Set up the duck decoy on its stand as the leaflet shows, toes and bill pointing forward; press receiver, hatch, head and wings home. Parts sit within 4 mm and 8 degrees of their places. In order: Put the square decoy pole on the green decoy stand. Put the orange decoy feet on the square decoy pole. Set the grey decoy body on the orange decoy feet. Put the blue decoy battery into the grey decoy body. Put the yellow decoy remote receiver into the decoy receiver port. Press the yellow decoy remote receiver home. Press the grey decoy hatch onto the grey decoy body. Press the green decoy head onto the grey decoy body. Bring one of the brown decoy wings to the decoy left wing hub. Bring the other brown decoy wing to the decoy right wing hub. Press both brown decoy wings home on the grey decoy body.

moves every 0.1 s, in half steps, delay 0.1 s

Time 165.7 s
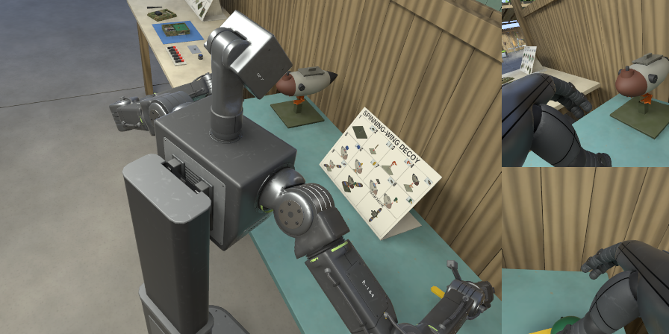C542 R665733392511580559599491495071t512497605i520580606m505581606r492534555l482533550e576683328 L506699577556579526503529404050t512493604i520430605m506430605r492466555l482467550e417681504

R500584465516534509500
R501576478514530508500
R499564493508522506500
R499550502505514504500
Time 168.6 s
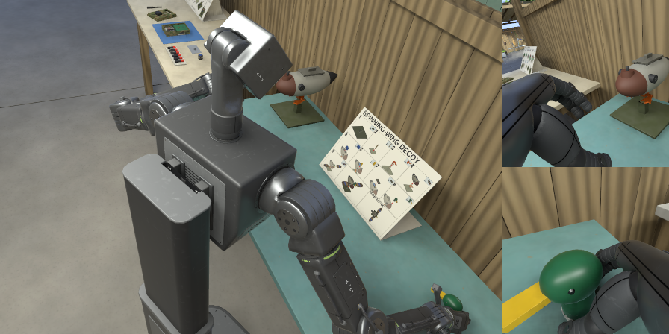C542 R669766397521574564595500469051t513506605i520572606m505568606r492534555l482533550e575703351 L506699577556579526503529404050t512493604i520430605m506430605r492466555l482467550e417681504

Rt500503500i500496500m500494500
Rt500503500i500496500m500494500
Rt500503500i500496500m500494500
Rt500504500i500495500m500494500
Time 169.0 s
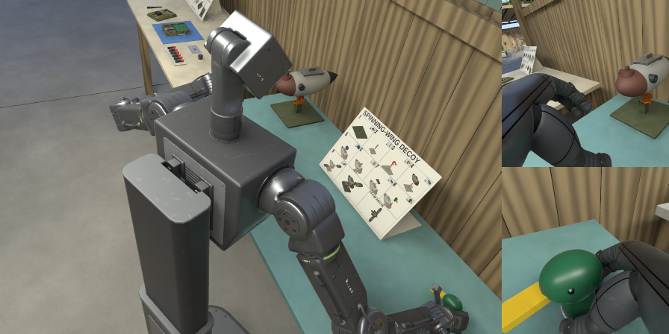C542 R669766397521574564595500469042t513510605i520567606m505561606r492534555l482533550e575703351 L506699577556579526503529404050t512493604i520430605m506430605r492466555l482467550e417681504

Rt500504500i500495500m500493500
Rt500504500i500494500m500493500
Rt500499500i500494500m500499499
Ri500493500
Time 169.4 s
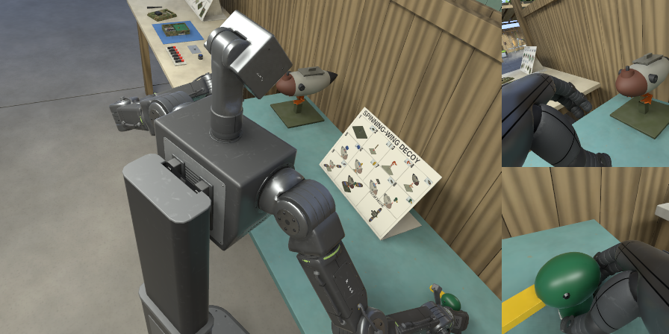C542 R669766397521574564595500469035t513511605i520561606m505556607r492534555l482533550e575703351 L506699577556579526503529404050t512493604i520430605m506430605r492466555l482467550e417681504

Ri500493500
Ri500493499
Rt500509499i499496499m500496499
Rt501520496i499493497m500492497r500500498l500500498
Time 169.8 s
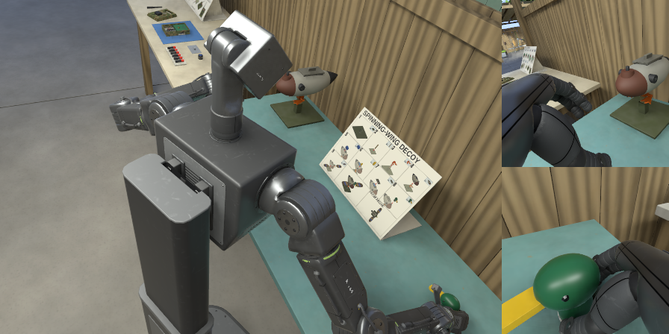C542 R669766397521574564595500469034t513509605i520556606m505556605r492534555l482533550e575703351 L506699577556579526503529404050t512493604i520430605m506430605r492466555l482467550e417681504

Rt502530493i498489496m499488495l501500498
Rt502529493i498487496m499488495r500500497
Rt502525494l501501498
Rt501521496i499489497m500490496r500500498
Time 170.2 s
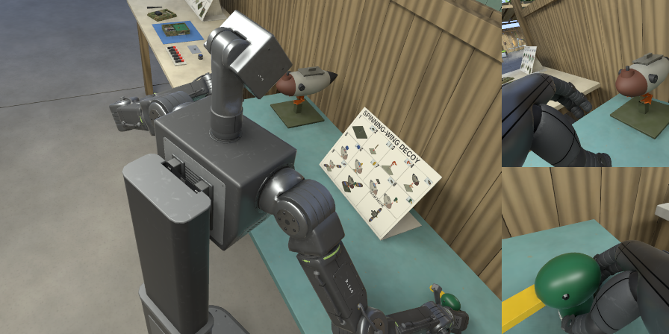C542 R669766397521574564595500469031t513512604i520556605m505555605r492534552l483534547e575703351 L506699577556579526503529404050t512493604i520430605m506430605r492466555l482467550e417681504

Rr500500498l500500498
Rr500500498l500500498
R498496499r500500498
R497476501
R495450502t502521496r500500498l500500498
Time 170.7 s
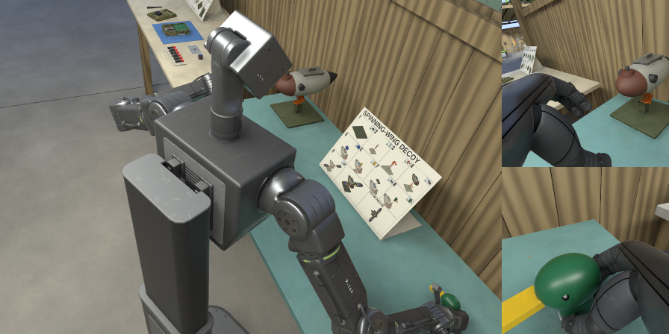C542 R669765397520574564595500469031t512512604i520556605m505555605r492533550l482534545e574703351 L506699577556579526503529404050t512493604i520430605m506430605r492466555l482467550e417681504

R483424510
R465406520t503524495i498488497m499488496r500501498l500501499
R445398531t503527494i498487496m499487495l500501499e447512472
R430400540t503529492i498485495m499486494
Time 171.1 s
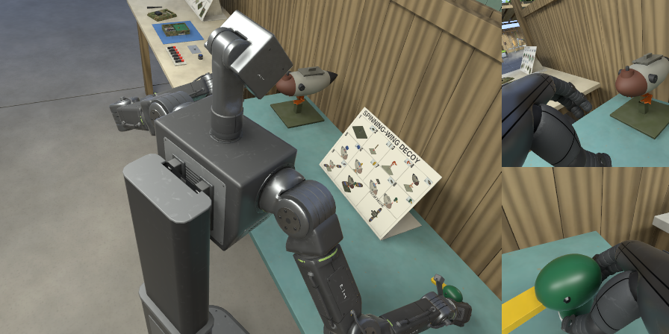C542 R665752400520574564595500469031t512512604i520556606m505555605r492534548l482534543e566705347 L506699577556579526503529404050t512493604i520430605m506430605r492466555l482467550e417681504

R421406546r499501499
R418412549
R423422547
R432432542
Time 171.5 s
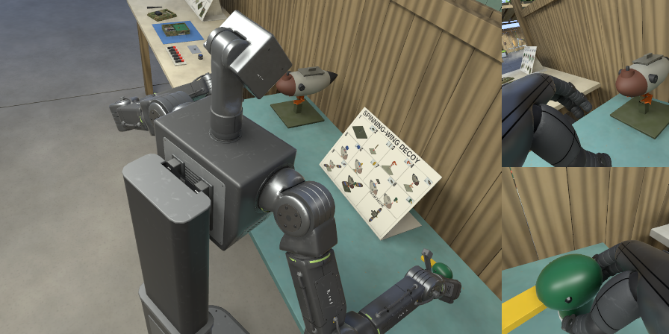C542 R651735408521575563595500469030t512513604i521556606m504555605r491535547l482535543e556708345 L506699577556579526503529404050t512493604i520430605m506430605r492466555l482467550e417681504

R446446533
R461458524
R477474514
hold
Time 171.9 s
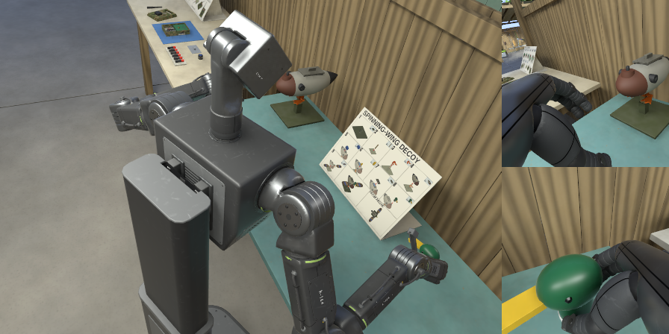C542 R642726414521574563595500469030t512513604i521556606m504555605r491535547l482535543e553710347 L506699577556579526503529404050t512493604i520430605m506430605r492466555l482467550e417681504

hold
hold
hold
B501502500
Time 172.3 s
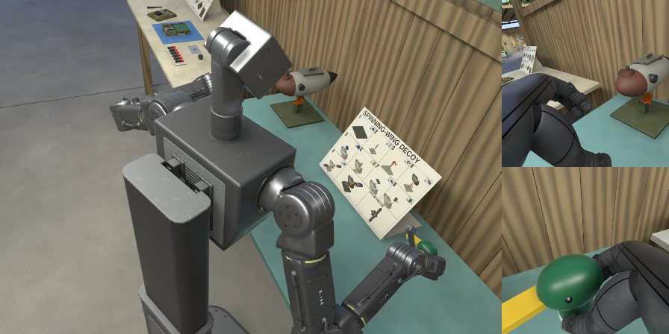C542 R642725414521574564595500469030t512513604i521556606m504555605r491535547l482535543e553710346 L506699577556579526503529404050t512493604i520430605m506430605r492466555l482467550e417681504

B504507500
B508514500
B511522500
Rt504529493i497485495r500501500 B515530500
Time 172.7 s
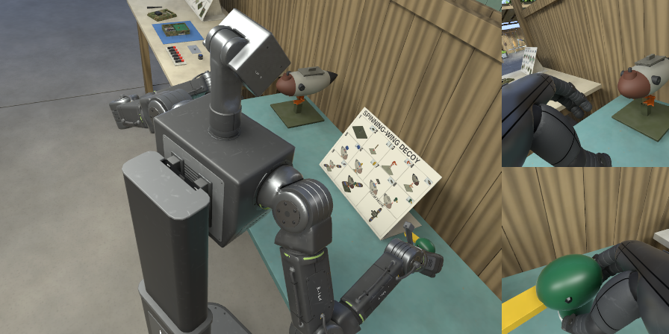C542 R640725419520574564595500469030t512513604i521556606m504555605r491535547l482535543e551710353 L504699582556579526503530405050t512493604i520430605m506430605r492466555l482467550e415681510

B519537500
B522543500
B525548500
B528552500
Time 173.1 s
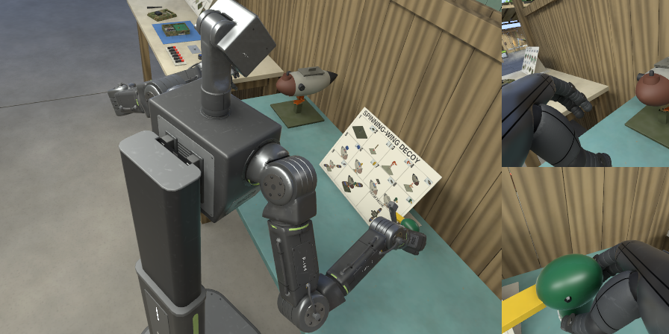C542 R633725440521574564595500469030t513512605i520556606m504555605r491536547l482535543e544710372 L497699603556579526503530404050t512493604i520430605m506430605r492466555l482467550e409681530

B529556500
B530559500
B531560500
B532561500
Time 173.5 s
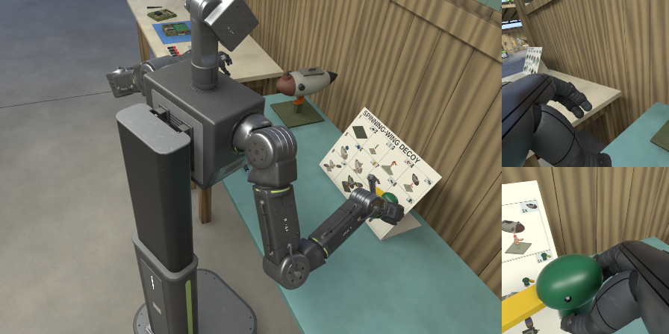C542 R624725467521574564595500469030t513512605i520556606m504555605r491536547l482535543e535710400 L488699630556579526503529404050t512493604i520430605m506430605r492466555l482467550e400681558

B532561500
B531560500
B530557500
B528554500
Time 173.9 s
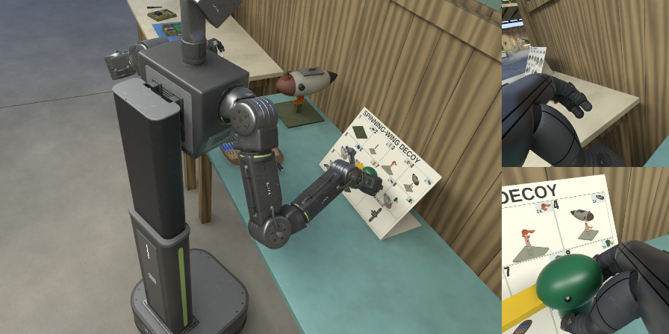C542 R615725496521574564595500469030t513512605i520556606m504555605r491536547l482535543e526710428 L479700659556579526503529404050t512493604i520430605m506430605r492466555l482467550e391681586

B526550501
B524545501
B521539500
B517533500
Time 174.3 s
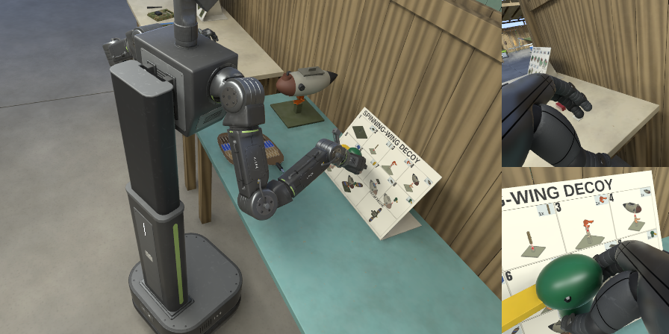C542 R608725518521574564595500469030t513512605i520556606m504555605r491536547l482535543e519710450 L472700681556579526503529404050t512493604i520430605m506430605r492466555l482467550e383681607

Rt502529492 B513526500
B510519500
B506511500
hold
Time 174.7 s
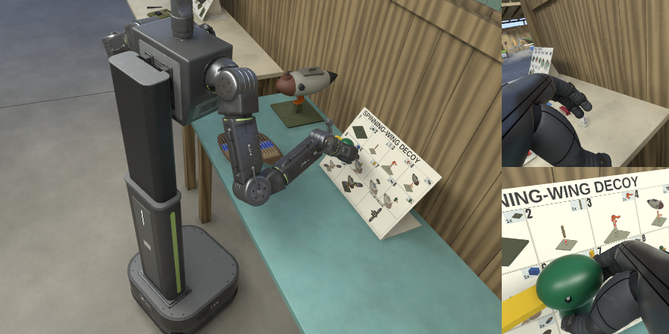C542 R604725527521574564595500469030t513512605i520556606m504555605r491536547l482535543e516710459 L468700690556579526503529404050t512493604i520430605m506430605r492466555l482467550e380681617

hold
hold
hold
hold
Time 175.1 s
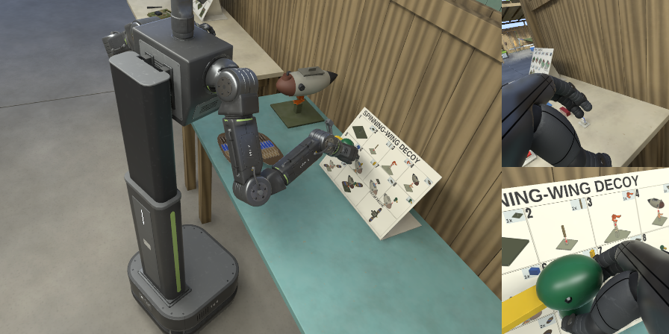C542 R605725527520574564595500469030t513512605i520556606m504555605r491536547l482535543e516710459 L469699689556579526503529404050t512493604i520430605m506430605r492466555l482467550e380681617

hold
hold
hold
R492494518500498500500
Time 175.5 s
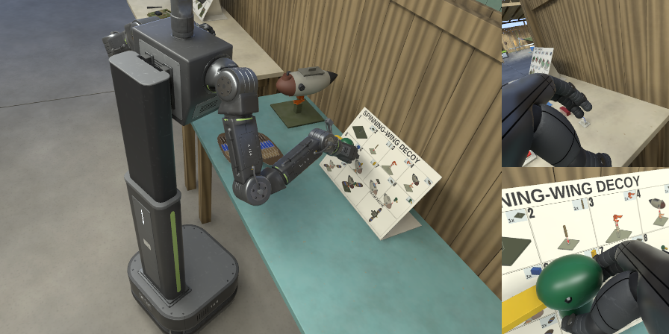C542 R605725527520574564595500469030t513512605i520556606m504555605r491536547l482535543e516710459 L469699690556579526503529404050t512493604i520430605m506430605r492466555l482467550e380681617

R482490542500494500500
R472482569500488500500
R468476584500480500500m501486493
R464472598502470501500
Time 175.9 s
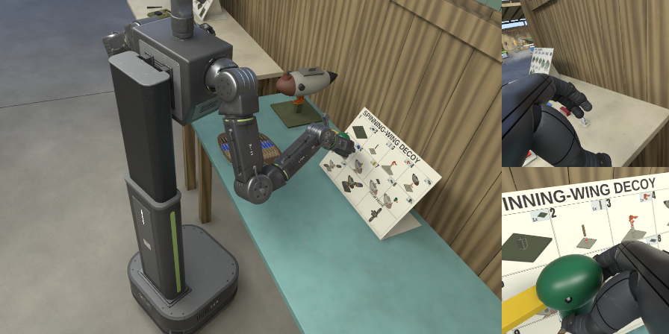C542 R601722538516574565597500476030t512512605i520556606m505555605r491536547l482535543e518712464 L469699690556579526503529404050t512493604i520430605m506430605r492466555l482467550e380681617

R461468605502464501500
R458466611501460503500e557494534
R458464612501460503500e560492542
R458464612501460503500
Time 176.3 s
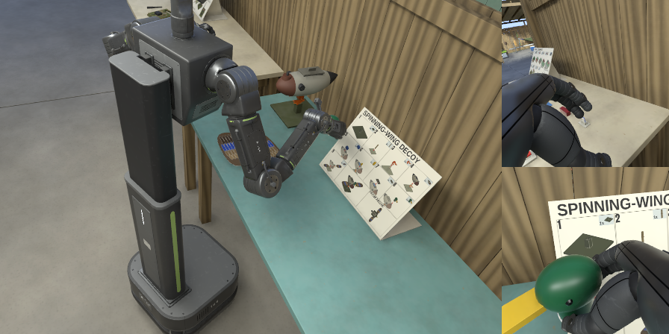C542 R593717558500574567600501498031t512512605i521556606m507555605r491536547l482535543e527711471 L469699690556579526503529404050t512493604i520430605m506430605r492466555l482467550e380681617

R458464612502460501500
R458464612502462501500
R458464612502462501500
R458462612502462501500
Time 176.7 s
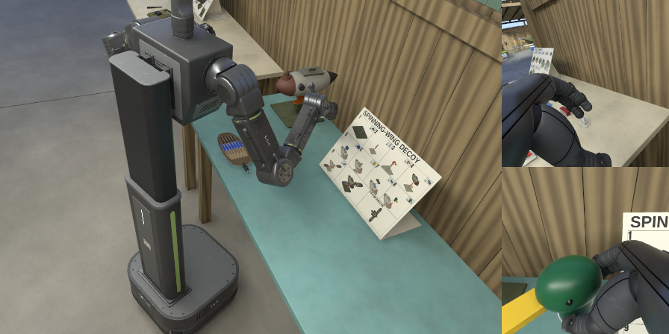C542 R585711579484574565598502522031t512512605i521556606m507555605r491536547l482535543e536710484 L469699690556579526503529404050t512493604i520430605m506430605r492466555l482467550e380681617

R457464614502462501500
R457464614502462501500
R457466614502462501500t505529492
R457466614501462503500
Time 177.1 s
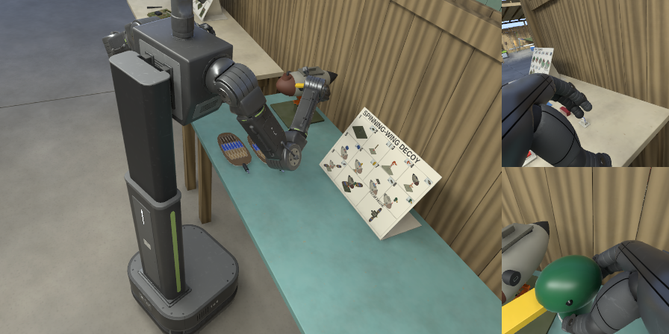C542 R577705600469574560590502544031t512512605i521556606m507555605r491536547l482535543e543706500 L469699690556579526503529404050t512493604i520430605m506430605r492466555l482467550e380681617

R457468614501460503500
R457470614502460501500
R460474613502458501500
R460478607502456501500e528432591
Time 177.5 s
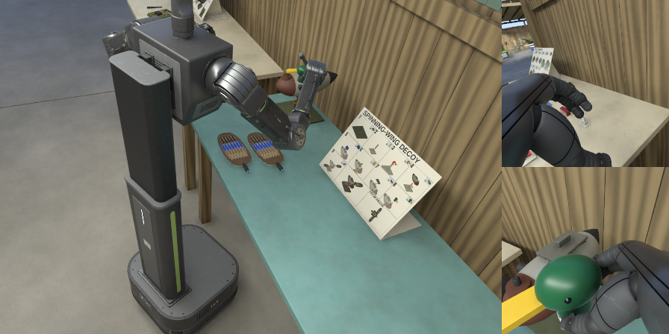C542 R568700621454574550576503565031t513512605i521556606m507555605r491536547l482535543e547698519 L469699690556579526503529404050t512493604i520430605m506430605r492466555l482467550e380681617

R463484600502456501500e531420583
R471492588502458501500e523418578
R476498575502460501500e504424582
R483504560502464501500
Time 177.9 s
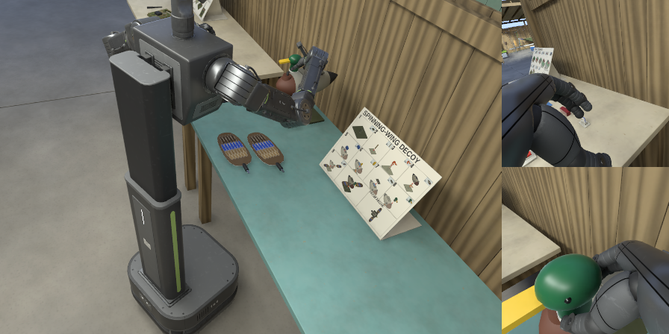C542 R561699640441573534552503585031t514512605i520556606m507555605r491536547l482535543e551684534 L469699690556579526503529404050t512493604i520430605m506430605r492466555l482467550e380681617

R484510547502470501500
R486518533502478501500
R489524519502486501500
R494518508502492501500
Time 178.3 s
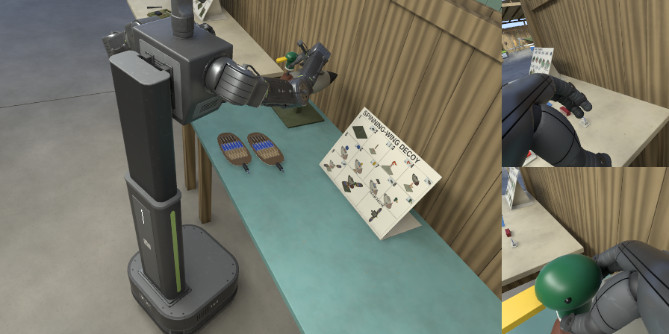C542 R559702646436572526541503591031t514512605i520556606m507555605r491536547l482535543e547675544 L469699690556579526503529404050t512493604i520430605m506430605r492466555l482467550e380681617

R497512503
hold
Rt503522496i497489497m498489495
R500498496t503521496
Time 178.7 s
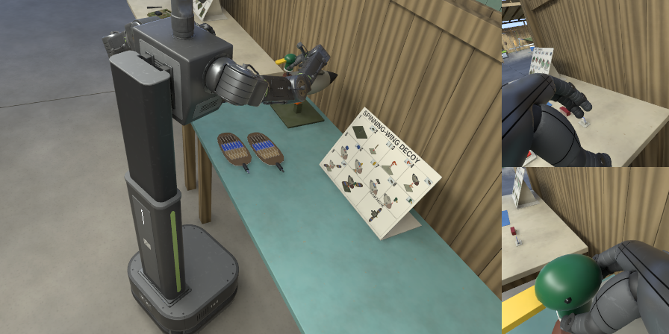C542 R559703646436572525539503592031t514512605i520556606m507555605r491536547l482535543e546674546 L469699690556579526503529404050t512493604i520430605m506430605r492466555l482467550e380681617

hold
hold
hold
Rt500522496
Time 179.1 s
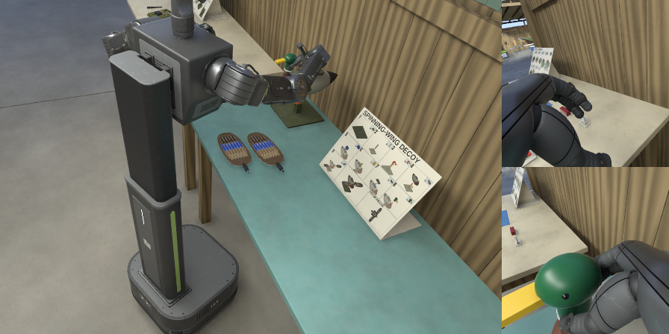C542 R559703646436572525539503592031t515512605i519556606m505554605r491536547l482535543e546674546 L469699690556579526503529404050t512493604i520430605m506430605r492466555l482467550e380681617

R501498494
R501498492
hold
hold
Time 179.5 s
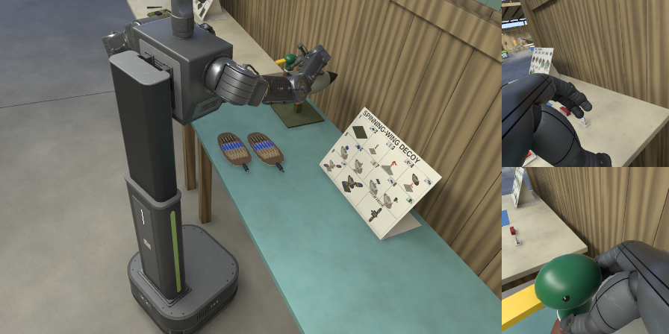C542 R559704646436572525539503592031t514512605i519556606m505554605r491536547l482535543e547675545 L469699690556579526503529404050t512493604i520430605m506430605r492466555l482467550e380681617

hold
hold
R497500497499498497500t500522496i500489497
R494504498496496494500
R493508497497496492500
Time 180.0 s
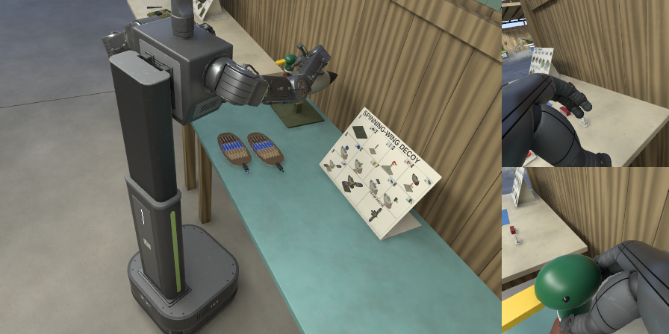C542 R559704646437573524538503592031t512512605i520555606m505554605r491536547l482535543e546674546 L469699690556579526503529404050t512493604i520430605m506430605r492466555l482467550e380681617

R494508498496496494500
R495508496
R497508497
R496510494501500498500
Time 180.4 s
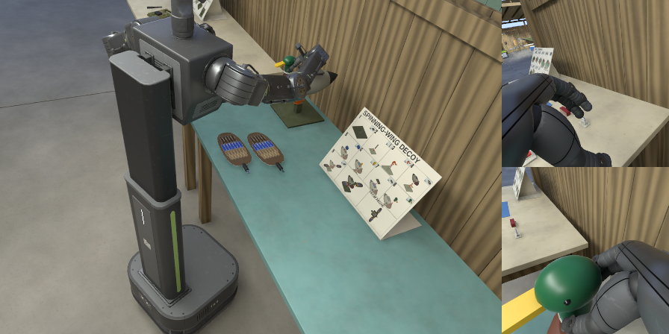C542 R558706646438576521537504593031t512512605i520555606m505554605r491536547l482535543e546674547 L469699690556579526503529404050t512493604i520430605m506430605r492466555l482467550e380681617

R494508493502500496500
R492506492502500494500
R490504493503500493500
R490506493503500493500
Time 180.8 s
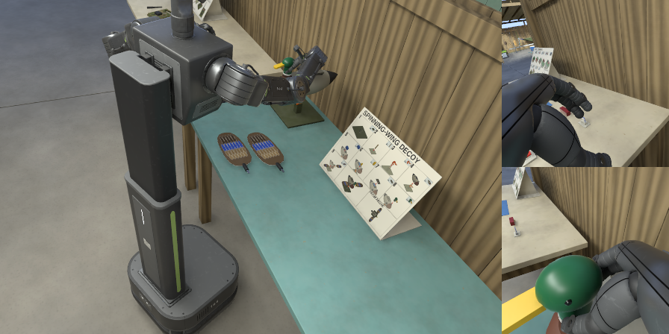C542 R557707646441577522537501593031t512511605i520555606m505554605r491536547l482535543e546676545 L469699690556579526503529404050t512493604i520430605m506430605r492466555l482467550e380681617

R490506493503500493500t503525494i498489496m499489495
R492508492502500494500t503528493i498487495m499488494
R492510492502500496500t503530492i498486495m499486494
R500498496500500500500m500486494
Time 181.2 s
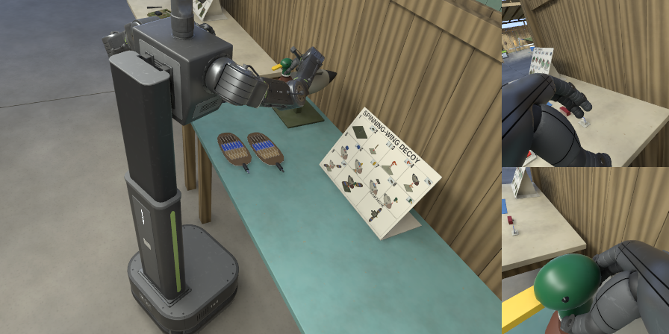C542 R556708645444579524537498593031t513512605i520555605m505554604r491536547l482535543e546679543 L469699690556579526503529404050t512493604i520430605m506430605r492466555l482467550e380681617

hold
hold
hold
hold
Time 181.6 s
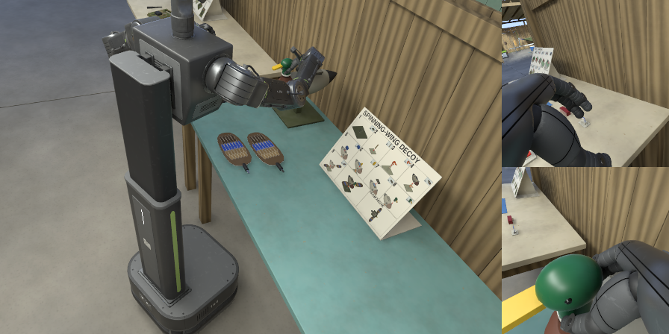C542 R556708645443579523537499593031t513512605i521555605m506555605r491536547l482535543e546679543 L469699690556579526503529404050t512493604i520430605m506430605r492466555l482467550e380681617

hold
R497502497
R497506497
R497510497498500499500
R500512496
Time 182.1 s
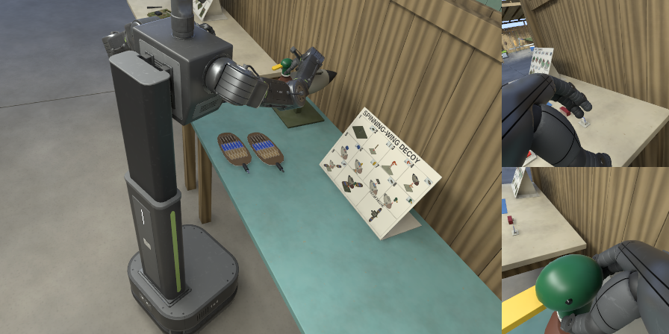C542 R556709645443579524537499593031t513512605i521555605m506555605r491536547l482535543e546679543 L469699690556579526503529404050t512493604i520430605m506430605r492466555l482467550e380681617

R500514496498502499500
R499516497498502499500
R499516497
R499518497497502497500
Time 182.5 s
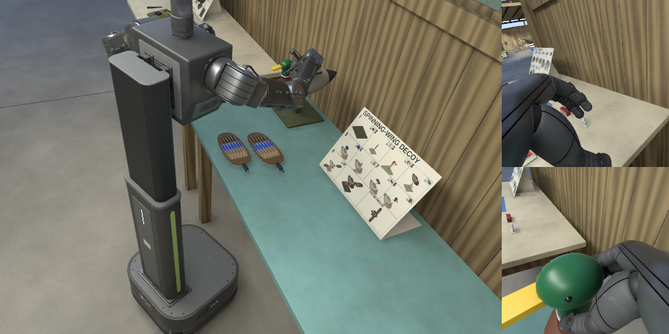C542 R556710645444579523538500593031t515512605i521555605m506554605r491536547l482535543e545679544 L468699690556579526503529404050t512493604i520430605m506430605r492466555l482467550e380681617

R500520496
R500522496
R500524496t497530492m499487494
R499526497496500498500
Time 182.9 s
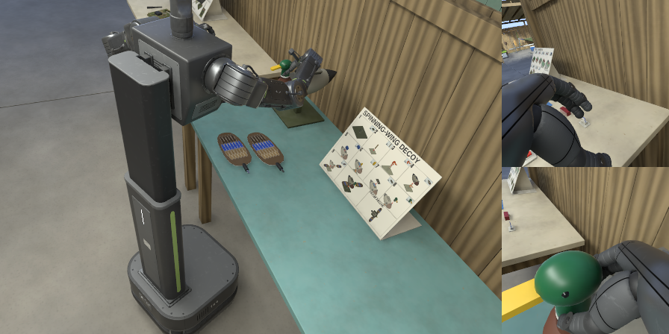C542 R555711645445580523538500592031t517512605i521556605m506554604r491536547l482535543e545679544 L468699690556579526503529404050t512493604i520430605m506430605r492466555l482467550e380681617

Rt498530492m499488495
hold
R499512497
R497504497
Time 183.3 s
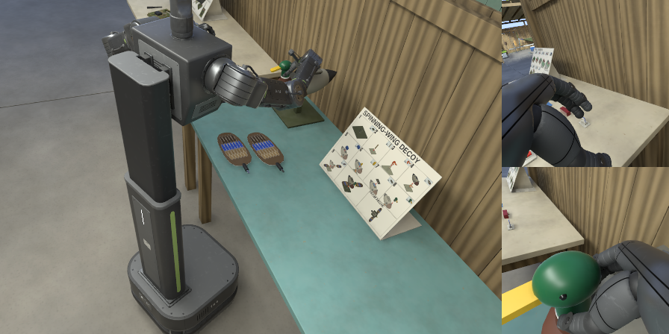C542 R556712645445581523539500592031t517512605i521555605m506554604r491536547l482535543e545679544 L468699690556579526503529404050t512493604i520430605m506430605r492466555l482467550e380681617

R497500497
R499496497
R505492498498500506500
R509488500496500509500
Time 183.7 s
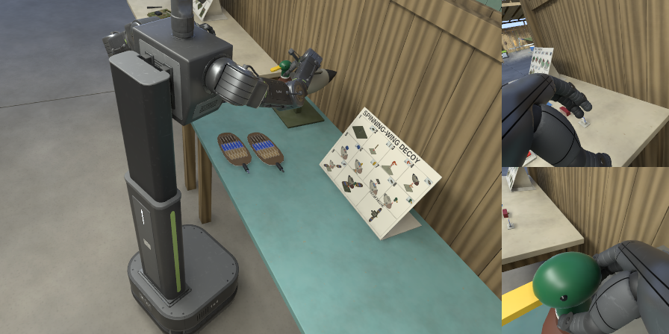C542 R556711645445581522539501592031t516512605i521555605m506554605r491536547l482535543e545679544 L469699690556579526503529404050t512493604i520430605m506430605r492466555l482467550e380681617

hold
hold
hold
hold
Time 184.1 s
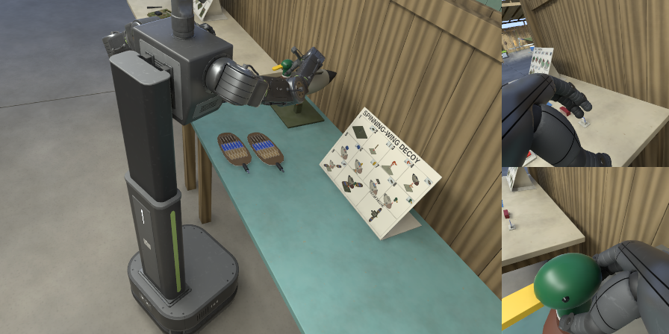C542 R557710646442579521539504592031t514512605i521556605m506555605r491536547l482535543e545676546 L469699690556579526503529404050t512493604i520430605m506430605r492466555l482467550e380681617

hold
R500498496t502522495i498489497m499490496
R500500496t500508499i499496499m500496499
Rt500499500i500501500m500501500
Rt500499500i500501500m500502500
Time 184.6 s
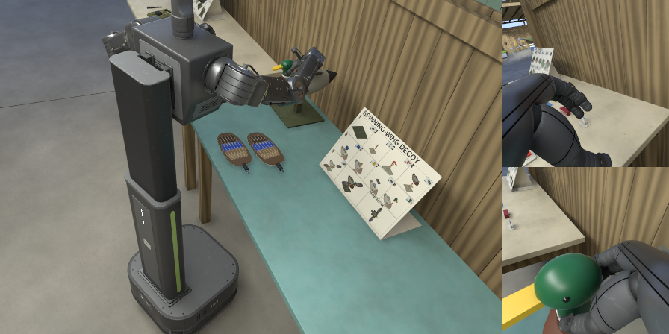C542 R557710646442579521539504592033t514511605i521557606m506555605r491536547l482535543e545676546 L469699690556579526503529404050t512493604i520430605m506430605r492466555l482467550e380681617

Rt500499500i500502500m500503500
Rt500498500i500502500m500503500
Rt500496500i500507500m500507500r500499501l500500501
R500494496t499493499i500513499m500513500r500499504l501498502
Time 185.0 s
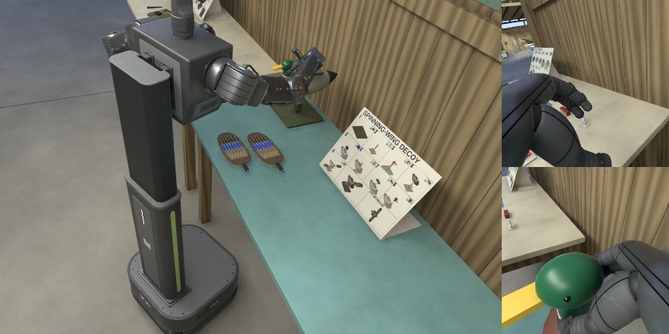C542 R557711646442579521538504592039t514508605i521560606m506559605r491536547l482535543e545676546 L469699690556579526503529404050t512493604i520430605m506430605r492466555l482467550e380681617

R513478490t499491499i499516499m500517500r500499503l500499504
R526458485t499495500i499511500r500499506l500499503
R539442480t499499500i499506500
R544434478l500500503
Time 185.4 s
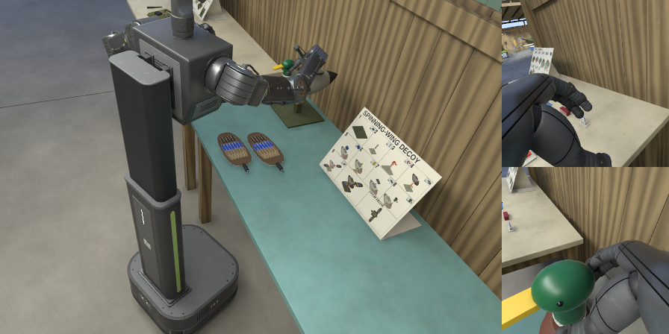C542 R561705644442579521539504592062t513501604i520575605m506575605r492534553l482533546e547674545 L469699690556579526503529404050t512493604i520430605m506430605r492466555l482467550e380681617

R542440479r500500502
R533450484
R521470487
Rl501500501
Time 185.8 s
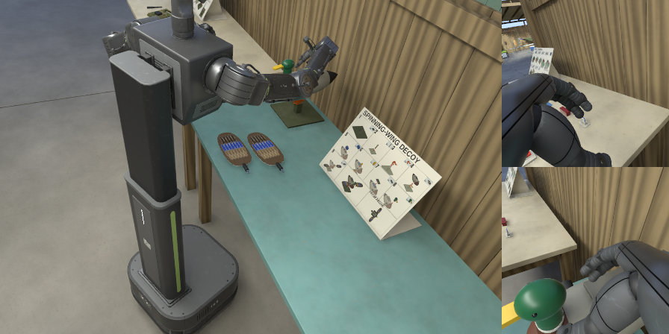C542 R567696642442579521539504592061t513503604i520576605m506576605r492534555l482533549e551669545 L469699690556579526503529404050t512493604i520430605m506430605r492466555l482467550e380681617

hold
hold
R488486482503498499500t500505500i500496500m500497500
R473474467503492499500t500510500i500491500m500491500e520524463
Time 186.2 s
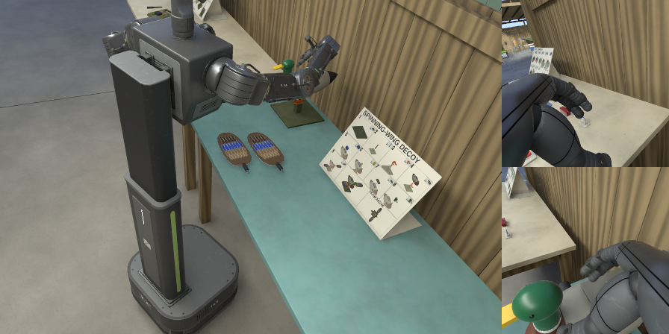C542 R567695641442579521538504592060t513503604i520575605m506575605r492534555l482533550e551670544 L469699690556579526503529404050t512493604i520430605m506430605r492466555l482467550e380681617

R452466449506480496500t500514500i500487500m500488500e535526443
R433468438509466493500t500511500i500489500m500488500e536520442
R418474434511452490500t500506500i500497500m500498500e526520450
R406482435513440490500t500499500i500499500m500499500e523508458
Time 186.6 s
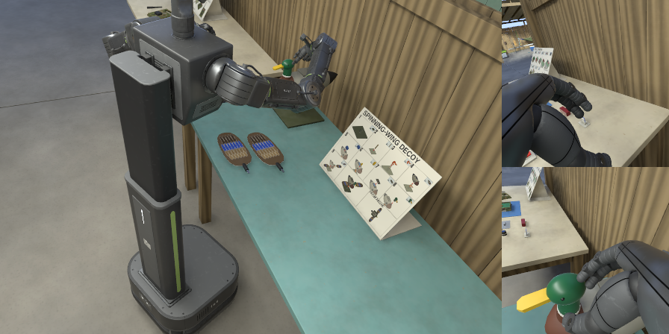C542 R557689632443581515522497598034t513516604i520562605m506563605r492534555l482533550e557675533 L469699690556579526503529404050t512493604i520430605m506430605r492466555l482467550e380680617

R397492436514434489500t500499500e523500462
R393500434516432489500t500508499i500494499m499494499r500500499l500500499e521496466
R393508430516434489500t500501500i500498500m500498500r500500501l500499500e518498469
R397514425516434489500t500505500i500498500m500498500r500500499e516498472
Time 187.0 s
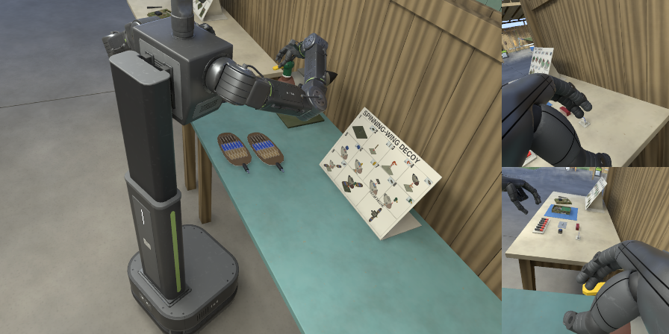C542 R538689620447585500481488597028t513520604i520560605m505561605r492534555l482533549e562675526 L469699690556579526503529404050t512493604i520430605m506430605r492466555l482467550e380680617

R400524419514434489500t501513497i499494499m500494498r500500498l500500499e511504474
R405530417514434489500t500499500i500501500m500500501r500500501l500500501e510502476
R414538412516434489500i500502501m500501501r500500501l500500501e512496477
R425546406516434489500e514494473
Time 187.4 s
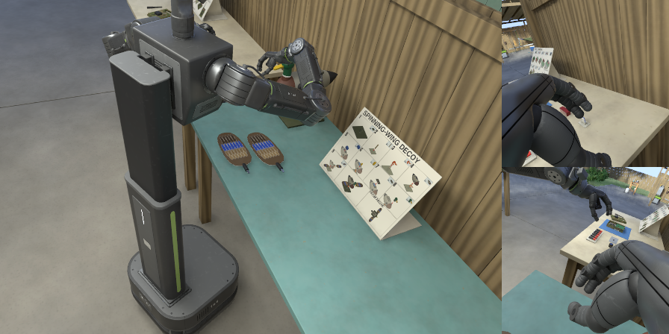C542 R521695605457590489443483581025t513522604i520560605m505560605r492534555l482533550e564675520 L469699690556579526503529404050t512493604i520430605m506430605r492466555l482467550e380681617

R438554401516434487500i500501500e515492471
R449560397515436487500e513496471
R462564396514436489500e513494471
R471570396514438489500e513490471
